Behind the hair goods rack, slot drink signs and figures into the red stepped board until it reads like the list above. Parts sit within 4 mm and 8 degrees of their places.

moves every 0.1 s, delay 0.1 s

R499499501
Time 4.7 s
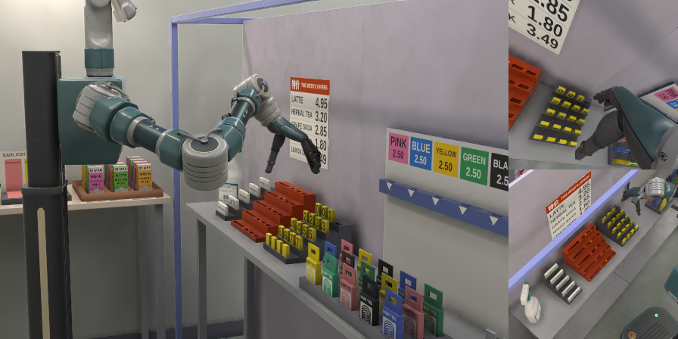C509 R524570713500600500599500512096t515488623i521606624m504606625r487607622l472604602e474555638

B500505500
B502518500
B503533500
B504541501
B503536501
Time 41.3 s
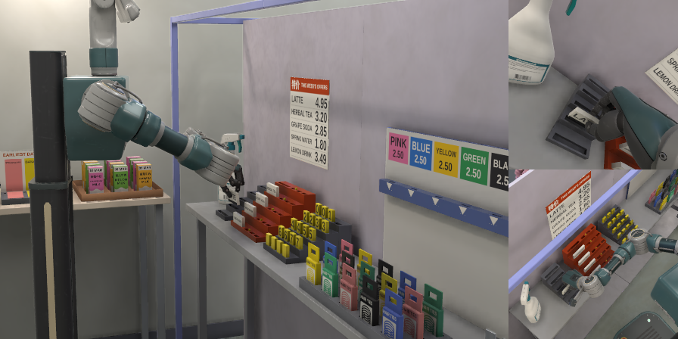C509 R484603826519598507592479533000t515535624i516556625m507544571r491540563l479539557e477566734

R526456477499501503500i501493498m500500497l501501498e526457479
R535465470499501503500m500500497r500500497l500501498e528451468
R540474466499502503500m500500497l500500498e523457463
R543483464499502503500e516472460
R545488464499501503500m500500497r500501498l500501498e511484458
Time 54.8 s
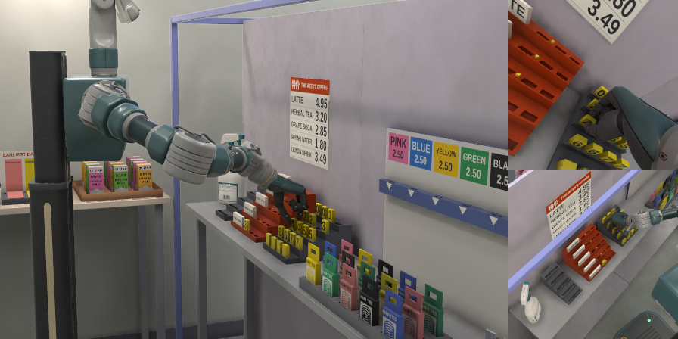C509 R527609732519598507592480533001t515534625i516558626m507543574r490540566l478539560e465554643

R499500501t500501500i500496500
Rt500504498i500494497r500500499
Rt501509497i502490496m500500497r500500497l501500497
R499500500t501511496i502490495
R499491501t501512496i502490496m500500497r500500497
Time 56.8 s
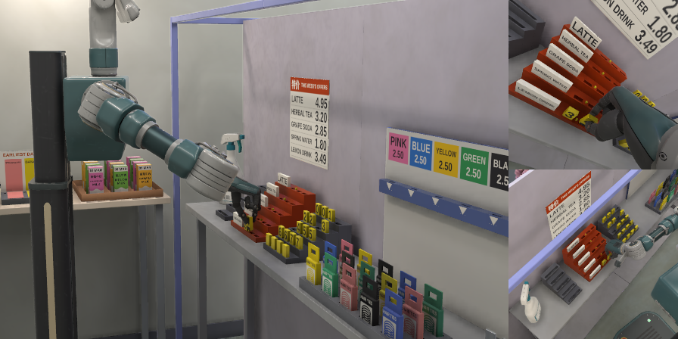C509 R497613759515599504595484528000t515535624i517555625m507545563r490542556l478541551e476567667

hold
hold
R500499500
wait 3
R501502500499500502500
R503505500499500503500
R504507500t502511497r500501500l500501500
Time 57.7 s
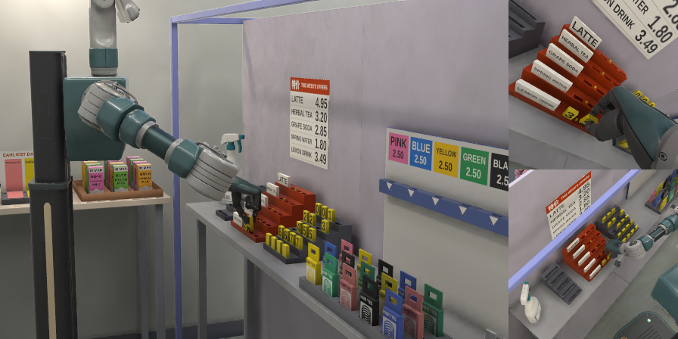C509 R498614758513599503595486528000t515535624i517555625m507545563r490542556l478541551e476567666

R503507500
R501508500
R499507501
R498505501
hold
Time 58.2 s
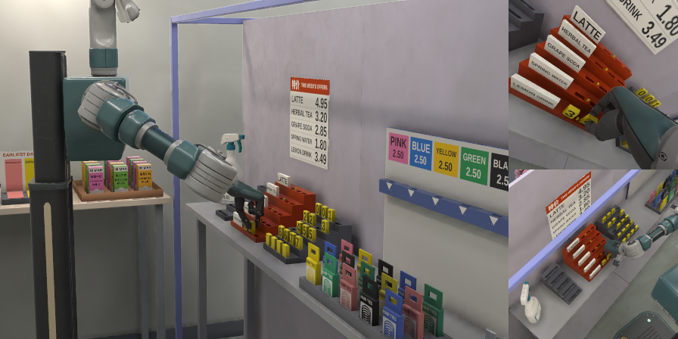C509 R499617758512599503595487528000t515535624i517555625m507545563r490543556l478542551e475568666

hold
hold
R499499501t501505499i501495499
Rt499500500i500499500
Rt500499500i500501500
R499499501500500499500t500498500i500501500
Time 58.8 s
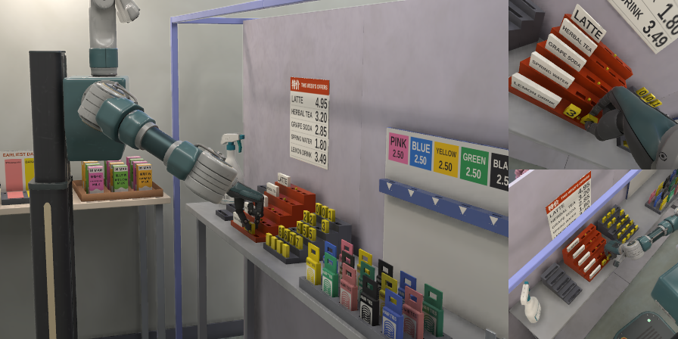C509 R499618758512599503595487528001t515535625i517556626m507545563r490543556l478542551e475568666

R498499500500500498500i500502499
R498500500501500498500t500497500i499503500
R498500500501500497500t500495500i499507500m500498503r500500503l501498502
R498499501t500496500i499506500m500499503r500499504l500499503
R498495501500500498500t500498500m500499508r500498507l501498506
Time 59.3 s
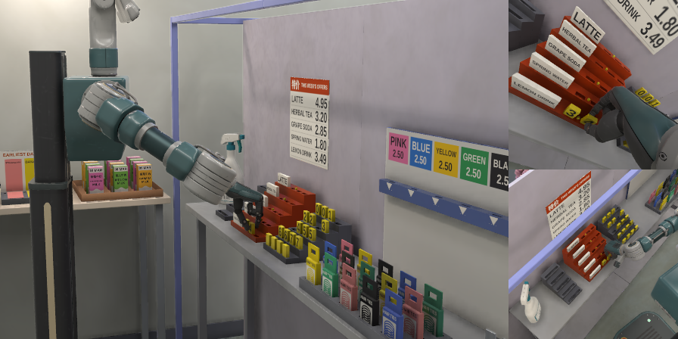C509 R498618758516599504595484528008t515530625i516561626m507544564r490542557l478541552e474569666

R499491500500499499500m500500505l500499503
R501485497499494499500r499500504e503485490
R502481494498487499500m500500502r500500502l500499503
R503481490496478499500r500500502l501499503
R504483487495470499500m499500502
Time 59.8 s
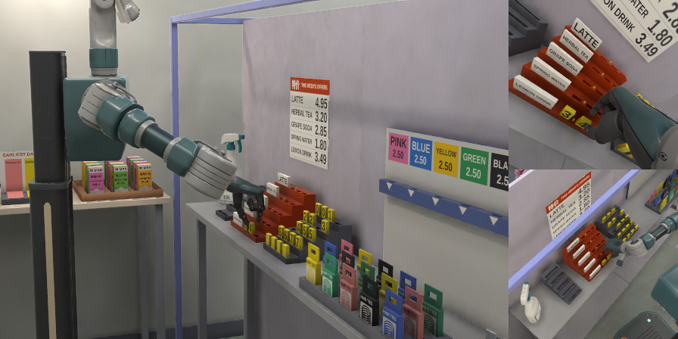C509 R499612757517598505591482537010t515529625i516564625m507544570r490541564l478540556e475564662

R505486484494463499500m499500502r500499501l500500502
R506488482493459499500m500500502r500499501e487454466
R506491482494461499500m500500502e489454473
R506492484495464499500m500500502e493456482
R505494486495467499500e499456493
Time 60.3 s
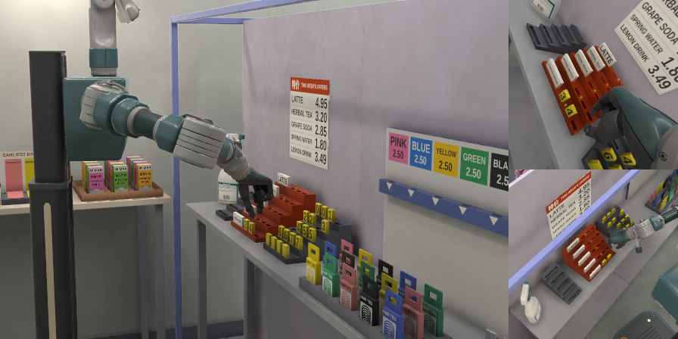C509 R502606748516599504552488585010t515529625i516564625m506543573r490540566l478539560e470544646

R505494487496470499500
R505494488496473499500
R504496488495474499500
R504496487495471499500e499511498
R504496486495467499500e499522499
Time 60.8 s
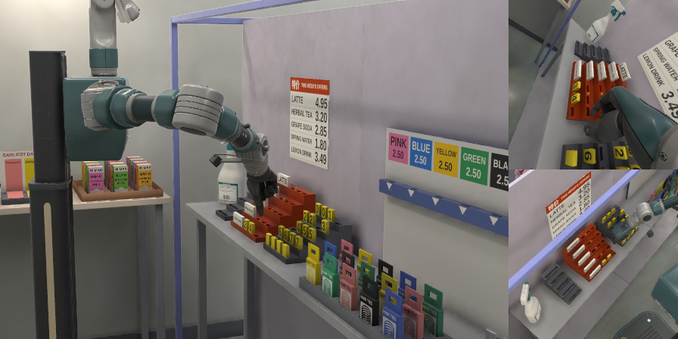C509 R505603740517599504498497600010t515529625i516564625m506543574r490540566l478539560e470530644

R504496483495463499500e503516503
R505495482494460499500
R506496481493458499500
R506497480493457499500
R506500480493456499500e517498522
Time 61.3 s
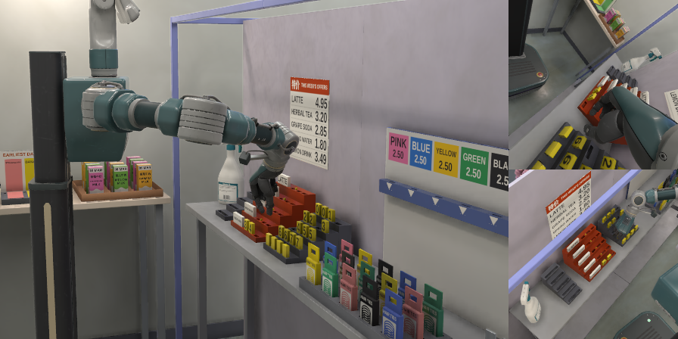C509 R508601731515599505435506576010t515529625i516564625m506543574r490540566l478539560e474535649

R506501480492456499500e518495525
R507503480492456499500
R507506480493456500500
R505512483493459500500e514497524
R504516486494462500500e514495525
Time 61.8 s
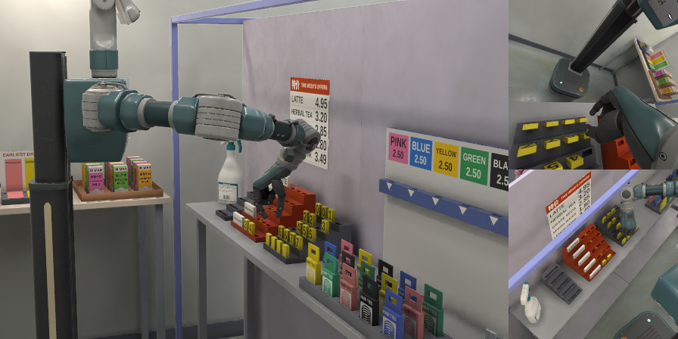C509 R512602722513599506402512516010t515529625i516564625m506543574r490540566l478539560e480534659

R503518491495469500500
R501518495496477500500
R500514498497487500500
R499506500499494500500
hold
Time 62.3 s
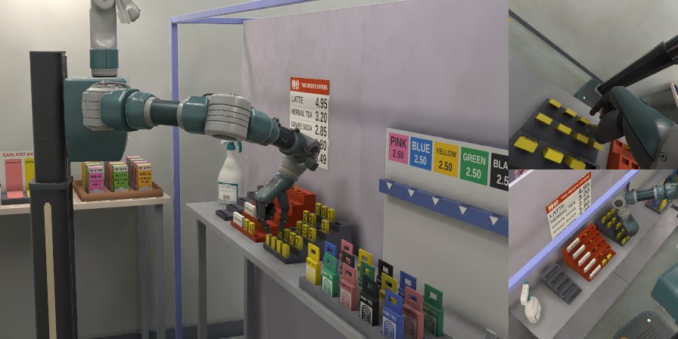C509 R513611717510599504406510468010t515529625i516564625m506543574r490540566l478539560e485534667

R499499501
Rt500501500
R500507501t500506500i500495500
R500520501
R500522501t500506500i500495500
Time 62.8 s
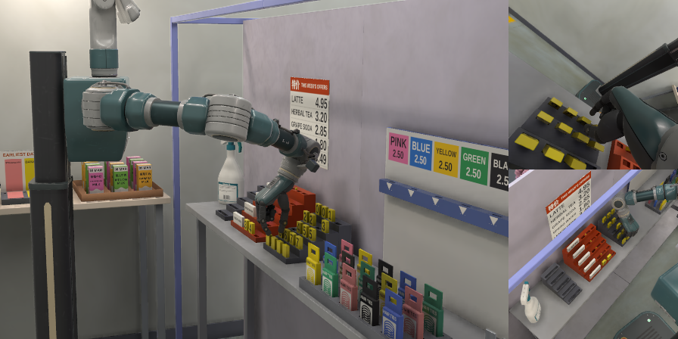C509 R513612717510599504406510466008t515530625i516563626m506543574r490540566l478539560e485535667

Rt500505500i500494500
Rt500505500
Rt500502500i500499500
R499500501t500505498i501495498m500500499l501500499
Rt501509496i502491496m500500497r500500497l501500497
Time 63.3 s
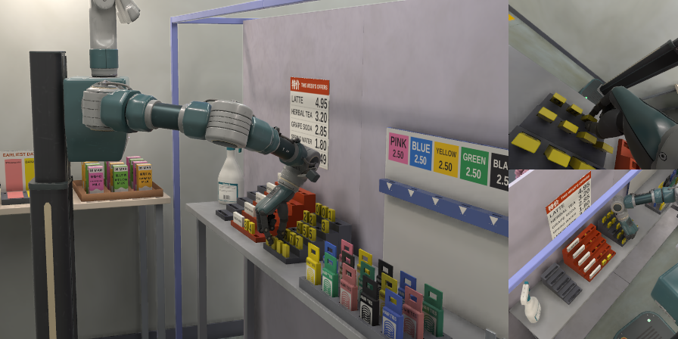C509 R514617717510599504406510466000t515536625i516558626m506543574r490540566l478539560e485538669

R499495501t501510496i502489496
R499486500t501511496i502489496m500500497r500500497e501491500
R499478500t501510497m500500497r500500497l501500497
R499474501m500500497r500500497
R499473501m500500497
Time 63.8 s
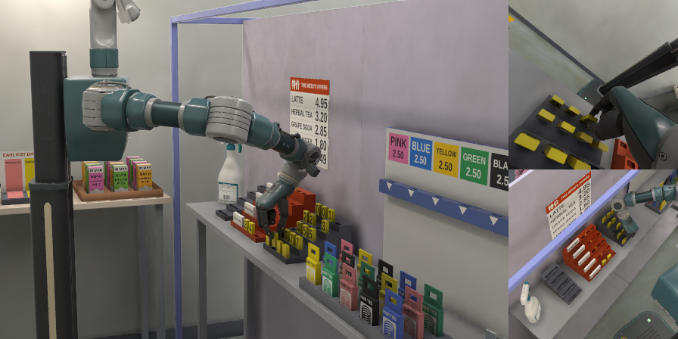C509 R514611717510599504406511466000t515537624i516557625m506544570r490540562l479539556e485534667

R499472502m500500497r500500497l500500498
R498472503500504500500
R497472505500511500500m500500497r500501497l500500498
R495474507502521501500e496490492
R494476511503530501500m500500497l500501498e493491487
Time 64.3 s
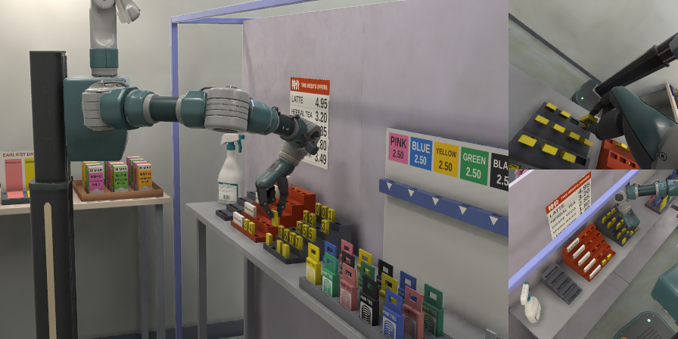C509 R513599718510599504404511473000t515537624i516557625m506544567r491540559l479539553e484529665

R492480515503538502500e491494484
R490484519504543502500m500501498r499501499e490499482
R489489522504546502500e487502478
R488493524504547502500r499501499l500501500e485503476
R488498526504548503500e485501478
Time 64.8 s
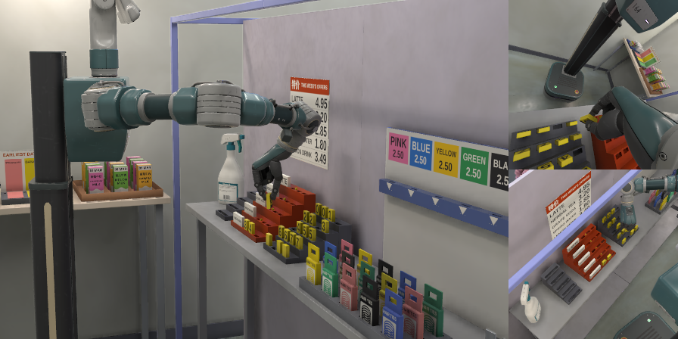C509 R509589727509600502412507546000t515537624i516557625m506545563r490541557l479540551e478527654

R489502527504548502500e484500478
R490504526504548502500r500502499l500501499e485497481
R491507526504547502500e487495484
R493508524503543501500e492490492
R495506521502537501500e497481499
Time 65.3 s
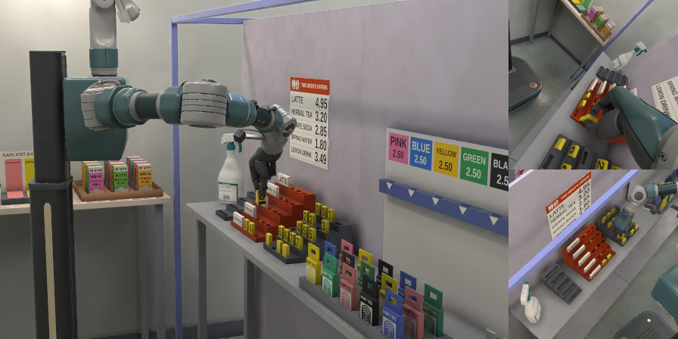C509 R504591738506600502468501595000t515537624i516557625m506545563r490543556l478542551e472525647

R496506519502532501500e501477505
R497505517502530501500
R497506516501528501500e506488510
R498505516501527501500e507506506
R499506516501527501500e509525506
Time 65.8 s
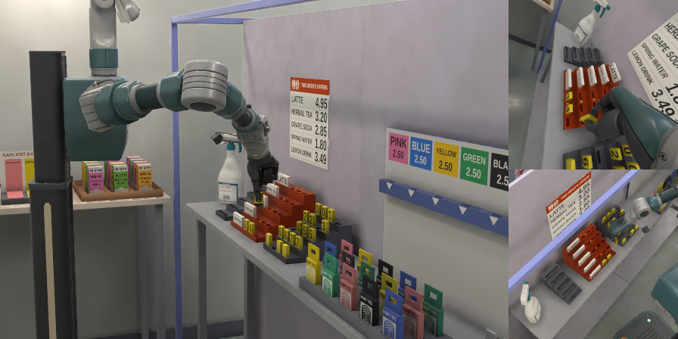C509 R503594747505600501525498597000t515537624i516557625m506545563r490543556l478542550e473515651

R502508518501533502500e511543507
R504510521501540502500e517547519
R506513522501543501500
R507513522500541501500
R506516517500533501500
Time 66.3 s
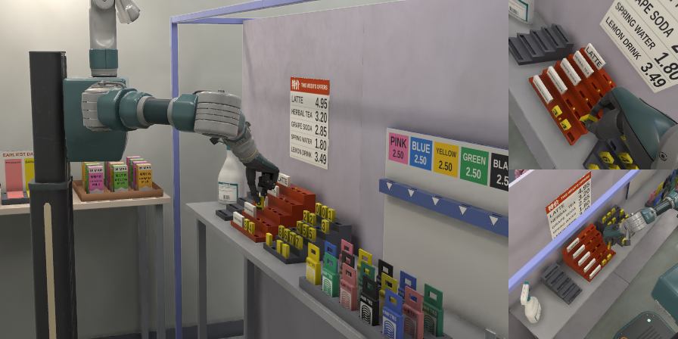C509 R504598757502600501576498565000t515537624i516557625m506545563r490543556l478542550e481533659

R504517510500523500500t502510497e511515528
R502512504499513500500
R500505501
hold
hold
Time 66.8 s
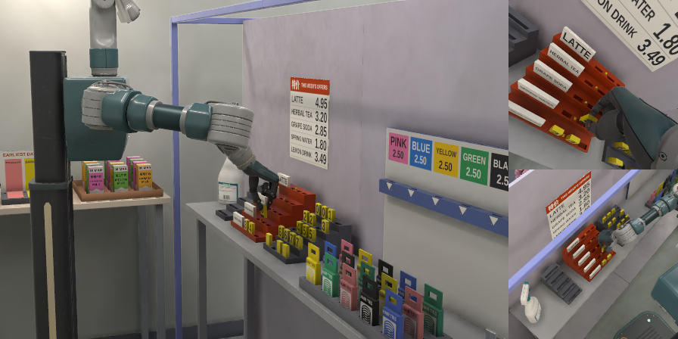C509 R507605761501600500594499533000t516537624i516557625m506545563r490543556l478542550e486540671

R498504500500500499500
R498509499501500498500
R498511499
R499508500
R499507501
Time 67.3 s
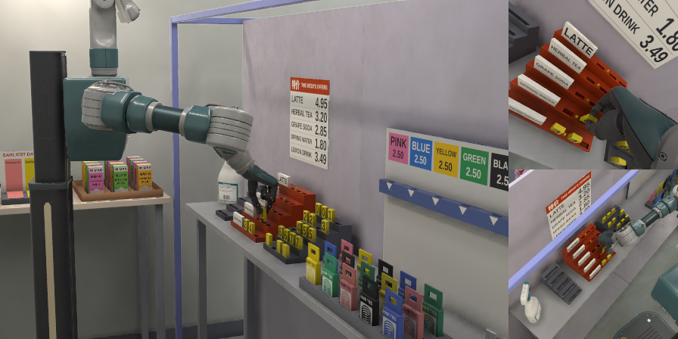C509 R506608761502600501594498533000t516537624i516557625m506545563r490543556l478542550e485542671

R499507501
R499505501
hold
hold
hold
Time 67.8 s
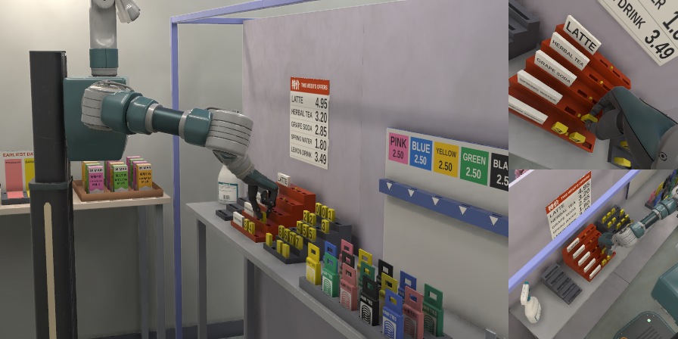C509 R506611761502600501594498533000t516537624i516557625m506545563r490543556l478542550e485544671

Rt501505499i500495499
Rt500499500i500499500
R499499501i500501500
Rt500498500i500501500
Rt500498500i500502500
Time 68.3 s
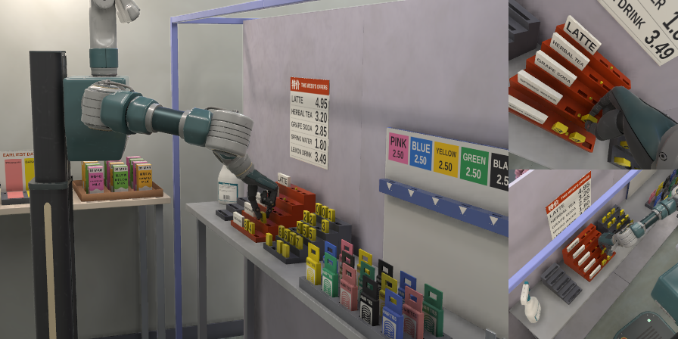C509 R506610761502600501594498533001t515535624i516559626m506545563r490543556l478542550e485544671

Rt500497500i500503500
Rt500495500i499505500m500498503r500498504l500499503
Rm500498505r500499504
Rm500499507r500498507l501498506
Rm500501505r500499505l501499503
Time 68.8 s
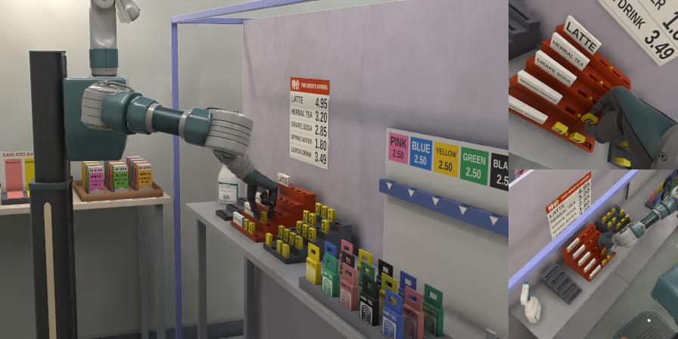C509 R506610761502600501594498533008t515530624i515564626m506543568r490541560l478540554e485544671

Rm500500503r500500504
Rm500500502r500500502l500500502
R499500500500500499500m500500502r500500502
R499500500500500498500m500500502r500500502
R499500500501500497500m500500502r500500502l500500502
R498500501501500497500m500500502
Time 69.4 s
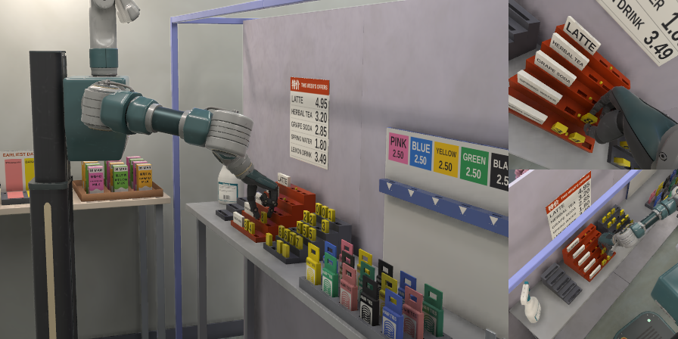C509 R506610761504600501594496533009t515530624i515564626m506543572r490541565l478540558e485544671

R498500501501500496500r500499501
R497499501502500495500l501500501
R498497500502500496500
R498494500
R499487501499496499500m500500501e501487497
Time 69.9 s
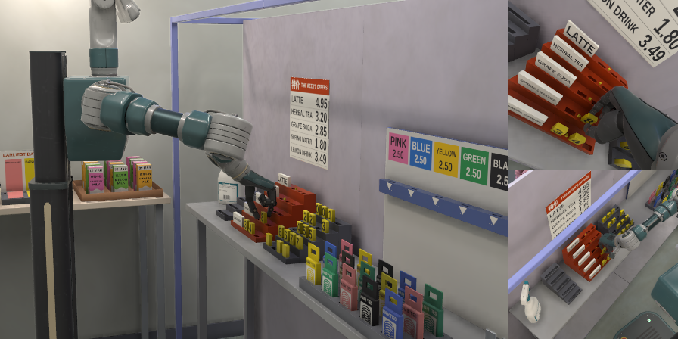C509 R506610761511599504594489533009t515530624i515564626m507543574r490540566l479540560e485545669

R499478501498490499500
R501476494498481499500
R503483483497471500500
R505491474496465499500e478471457
R506496471496462499500
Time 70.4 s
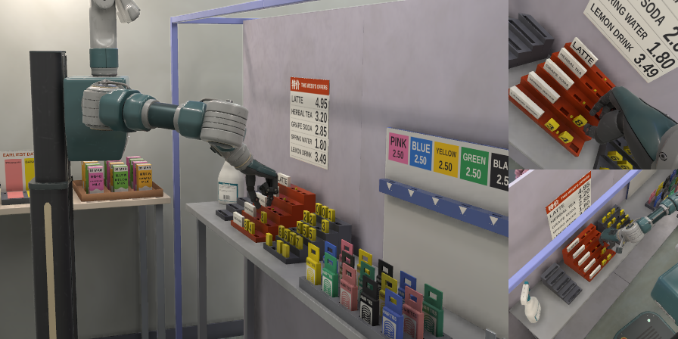C509 R507601756510599503578490561009t515530624i515564626m507543574r490540566l479540560e479533657

R505498473496463499500e481459474
R504498479498470499500e488461489
R504499484498478499500
R502500487498482500500
R503500487498483499500e497482501
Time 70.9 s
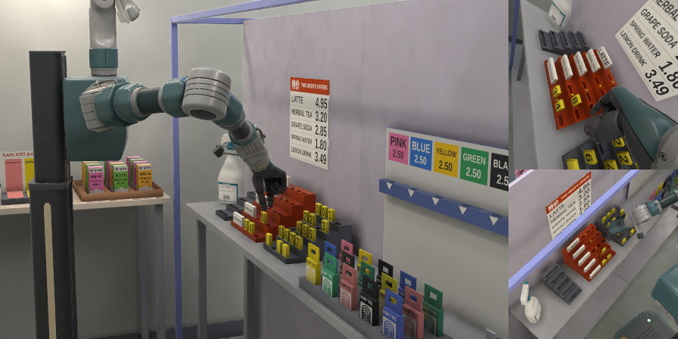C509 R510601744511599503536493593009t515530624i515564626m507543574r490540566l479540560e474515651

R503500487498484499500e495502493
R502501486498481499500e492526483
R502501483497476500500e491540481
R503501479497472499500e492542485
R504501477497468499500e495535491
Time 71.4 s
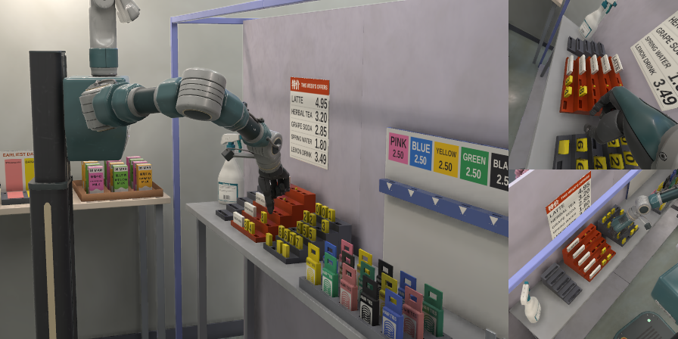C509 R512601736511599503502497600009t515530624i515564626m507543574r490540566l479540560e470526644

R505501471496462499500
R506501467495456499500
R507501465495452498500
R507502465495452498500e515502518
R507503464494452498500e517497521
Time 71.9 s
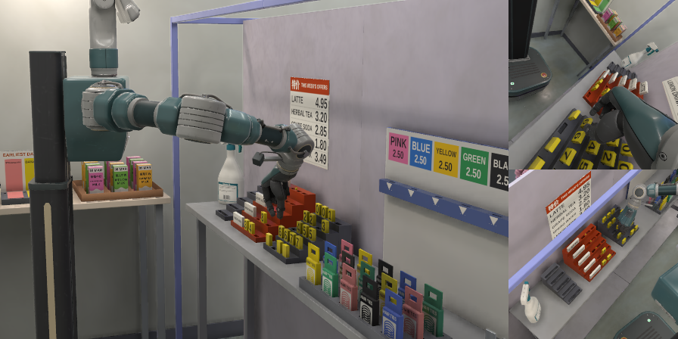C509 R515602720511599504435504576009t515530624i515564626m507543574r490540566l479540560e473534648

R507503464494452498500e516496521
R508504464494452498500e515493520
R507505466494453498500e513493518
R506510473494457498500e510496515
R504515482494462498500e510500514
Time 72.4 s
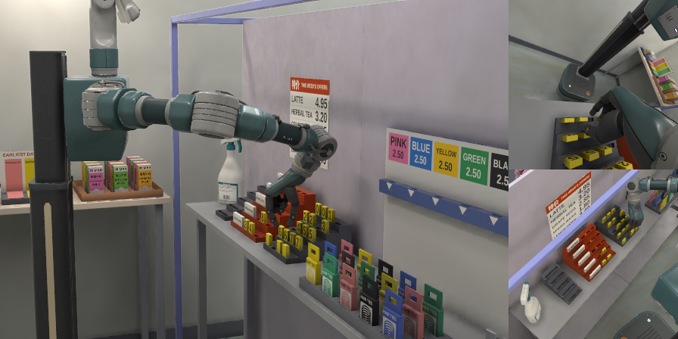C509 R519604702510599505401509503009t515530624i515564626m507543574r490540566l479540560e479531656

R502518491495471498500
R500517498497481499500
R499510500498491499500
hold
hold
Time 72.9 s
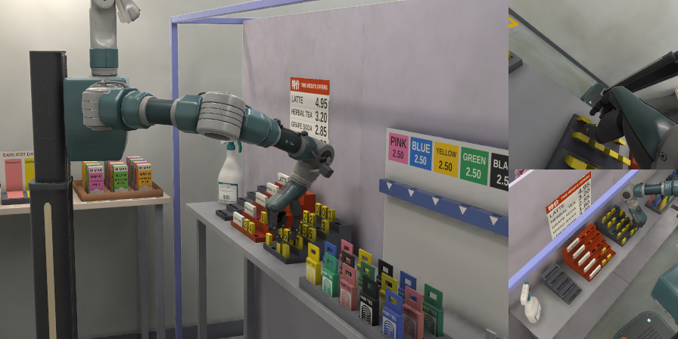C509 R520611699510599504406510466009t515530624i515564626m507543574r490540566l479540560e481533660

R500511501t500501500i500497500
R500521501t500505500i501493500
R500518500
R499506500t500505500i501493500
R499500500500500500500t500504500i501493500
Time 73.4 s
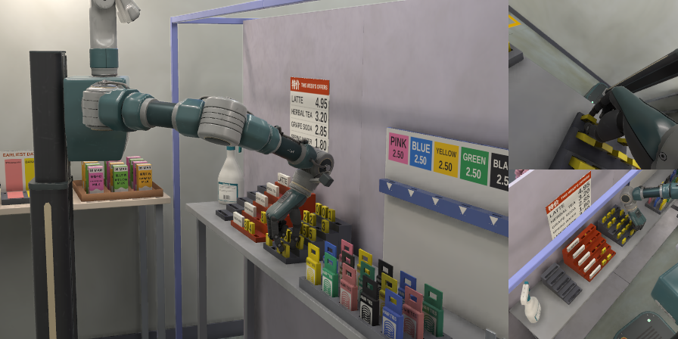C509 R521617698510599504406510466002t515534624i516558626m507543574r490540566l479540560e482536661

R499499501t500501500i500497499
Rt500504498i501494497m500500499r500500499l500500499
R499498501t500509497i501490496m500500497r500500497l500500497
R499492501t501511496i502490495
R499483501t501512497i502489496m500500497r500500497
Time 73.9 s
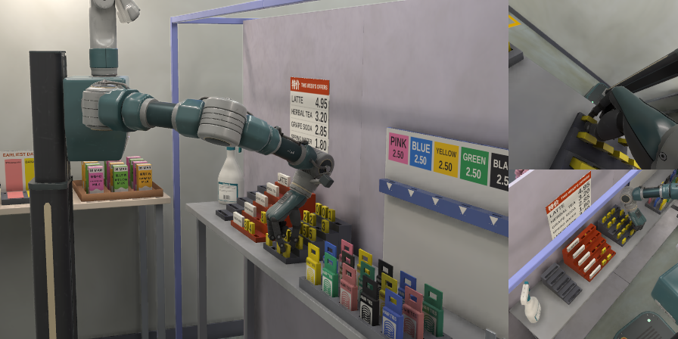C509 R520617698509599504406510466000t515534624i516556626m507543573r490540565l479540559e482536661

R499477501m500500497r500500497l501501498
R499474501m500500497r500500497l501501498e499486497
R499473501t501510497m500500497r500500497l501501498
R499473502500501500500t501509497i502488496m500500497r500500497l500500498
R498474504500506500500
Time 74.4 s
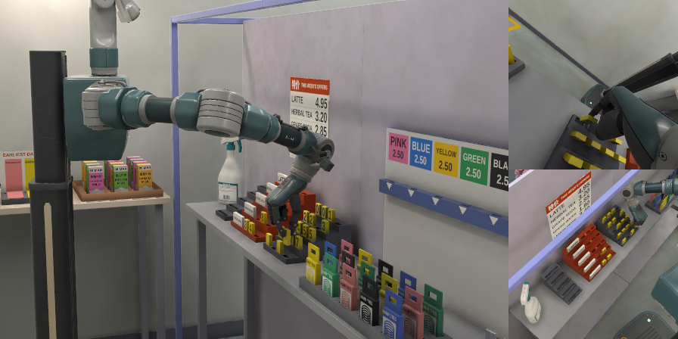C509 R521606699510599504406511466000t515536624i517557626m507543569r490540561l479541555e481530659

R497474506501514500500m500500497r500501497l500500498
R495475509502525501500
R494477512503533502500m500500497l500501498e493495490
R494480516504540502500e491496487
R492484520505545501500m500501498r500501499e488498482
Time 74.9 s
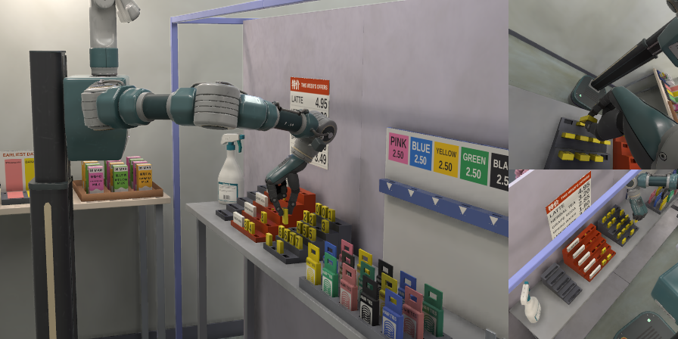C509 R519594702510599503401510498000t515536624i517556626m507543565r490541557l479541552e478527655

R491488522505547501500e484500478
R490491524505547502500e481501476
R490495525505547502500t502510497r499501499e479500476
R490497526505548502500
R489500526504548502500
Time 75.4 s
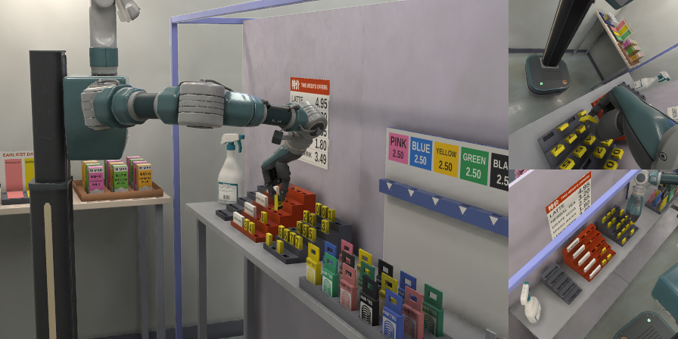C509 R515588714509600503437504577000t515536624i517556626m507544563r490542556l478542551e468525642

R489501525504547501500
R490503524504544501500e482493485
R491504522503540501500e488486491
R493504520503536501500e494483497
R493504517503531501500e498483501
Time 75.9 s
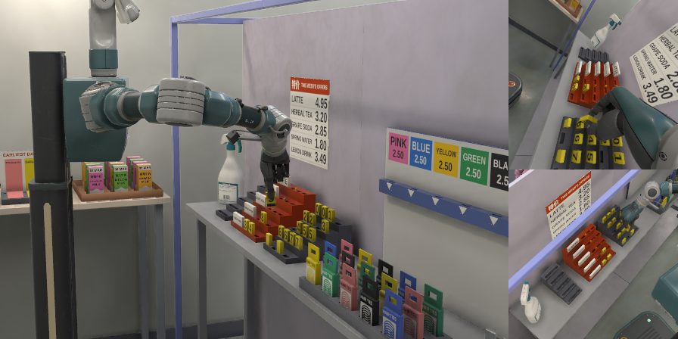C509 R510589726508600502509498600000t516536624i517556626m507544563r490542556l478542551e461521636

R493503515502527501500e501488503
R492503515501526502500e503499502
R493504516501528502500e506513502
R494505515501529502500e509523504
R495505516501530501500e513527508
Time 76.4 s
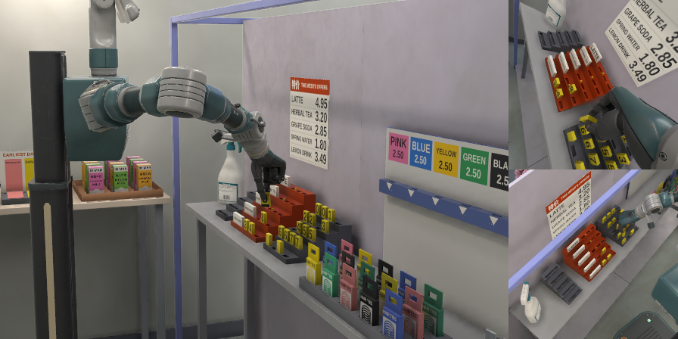C509 R507591733506600501556496583000t516536624i517556626m507544563r490542556l478542551e464522639

R494507518501533502500e519525515
R493510521501536502500
R492512522500532502500t503510497m500501500r500501500
R492514521499524501500
R492517519499514501500
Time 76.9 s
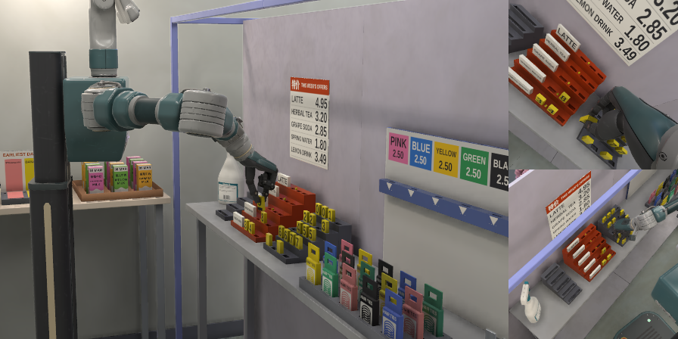C509 R504596743502600500591498541000t516536624i517556626m507545563r490542556l478542551e476532652

R493520516
R494522512
R495524509e505514511
R497523507e503513507
R498520504e501512505
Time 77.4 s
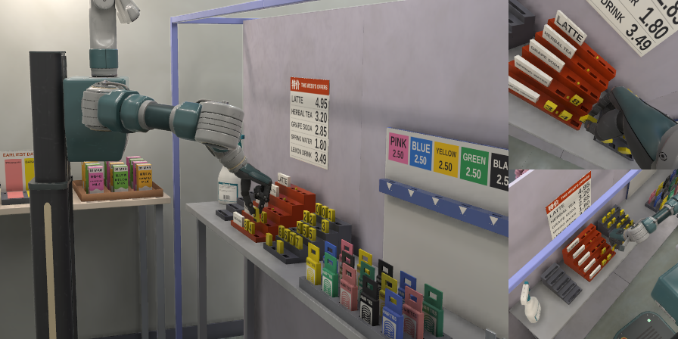C509 R501607749501600499594499534000t517536624i517556626m507545563r490543556l478542551e481540660

R498514502e500508502
Re500502500
hold
hold
R500504500499502501500
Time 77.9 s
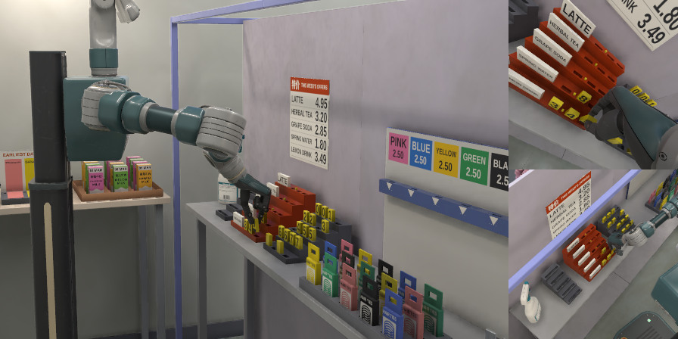C509 R501612750501600499594499534000t517536624i517556626m507545563r490543556l478542551e481542661

R501507500499503503500
R500509500
R499507501
R499508501
R499508501
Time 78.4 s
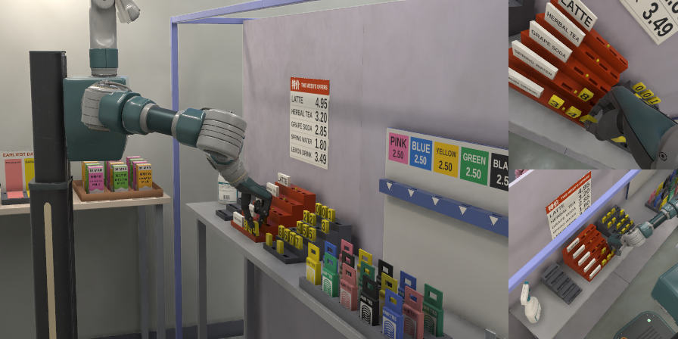C509 R501615750499600499595502531000t517536624i517556626m507545563r490543556l478542551e481544662

hold
hold
hold
Rt501505499i500494498
Rt500501500i500499500
